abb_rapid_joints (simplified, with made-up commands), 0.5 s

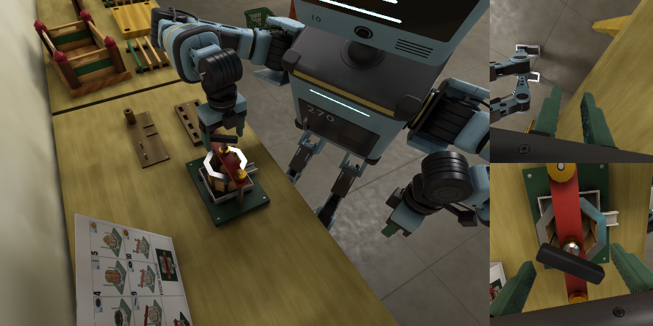R joints 137 48 -88 121 109 -97 3, 408 -198 1040, 0 0 -100, -95 32 0, 88. L joints 148 65 -107 139 -74 87 -24, 341 257 982, 0 0 -100, 99 -11 0, 24. Torso joints 389. Base. Camera 774 129 1566, -50 -35 -79, -60 80 3
T_ROB_R: MoveAbsJ [137.4,48.5,-88.3,120.9,109.4,-97.2,2.8], v10, fine, tool0;
T_ROB_R: g_MoveTo 88.4;
T_ROB_L: MoveAbsJ [147.7,64.6,-106.8,138.6,-74.1,87.4,-24.4], v10, fine, tool0;
T_ROB_L: g_MoveTo 24.2;
Set_torso [388.9];
Set_base [0.0,0.0,0.0];

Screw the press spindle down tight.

T_ROB_R: MoveAbsJ [134.2,48.3,-84.4,120.9,108.4,-99.4,-37.1], v40, fine, tool0;
T_ROB_R: g_MoveTo 12.8;
Set_base [0.0,0.1,0.0];
